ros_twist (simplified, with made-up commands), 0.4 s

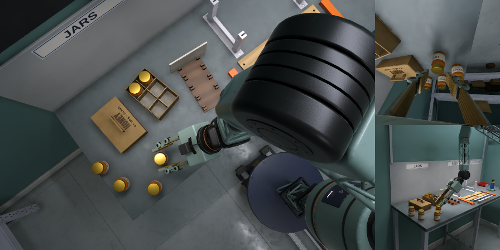R 615 435 110, 20 67 -72, -96 29 1, 62. Camera 577 350 1104, 8 -6 -99, -61 -80 0

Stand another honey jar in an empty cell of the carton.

twist: {linear: {x: 0.004, y: 0.011, z: -0.027}, angular: {x: -0.01, y: 0.00, z: 0.00}}
gripper: {position: 0.034}
